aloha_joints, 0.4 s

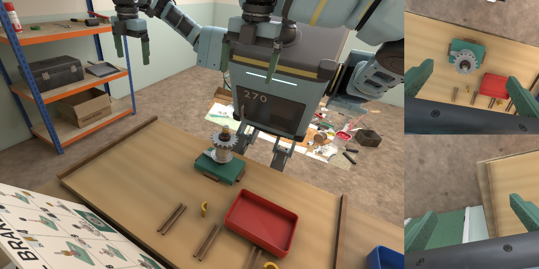R joints 39 115 14 113 122 -100 28, 357 -436 260, 0 0 -100, 0 100 0, 110. L joints 152 8 -77 94 -57 103 -87, 365 -27 306, 0 0 -100, 0 100 0, 110. Torso joints 360. Base. Camera 893 144 495, -71 -38 -59, -51 86 6
[2.645, 0.145, -1.348, 1.637, -1.000, 1.800, -1.519, 1.00, 0.681, 2.002, 0.251, 1.981, 2.133, -1.743, 0.483, 1.00, 0.360, 0.000, 0.000, 0.000]

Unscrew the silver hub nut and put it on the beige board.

[2.645, 0.151, -1.346, 1.644, -0.999, 1.799, -1.517, 1.00, 0.681, 2.006, 0.254, 1.985, 2.137, -1.743, 0.487, 1.00, 0.360, 0.012, -0.030, -0.022]
